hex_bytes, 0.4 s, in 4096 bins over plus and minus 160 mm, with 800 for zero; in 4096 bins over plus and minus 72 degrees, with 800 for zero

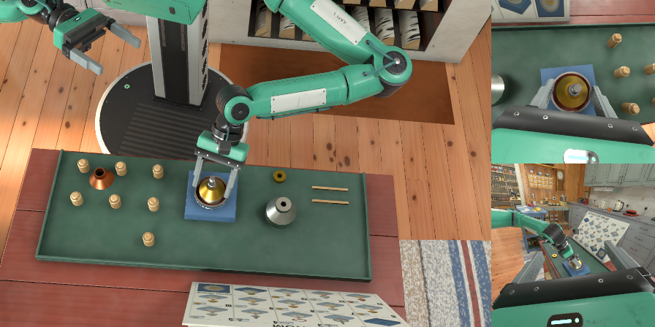R -203 916 750, 83 7 -55, -52 -25 -82, 110. L 5 1153 568, -20 80 -56, -95 -1 33, 67. Base. Camera 1233, 6 88 48, 100 -7 0

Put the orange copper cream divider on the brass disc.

80080080080080080000081B8017D780080080058D800800800
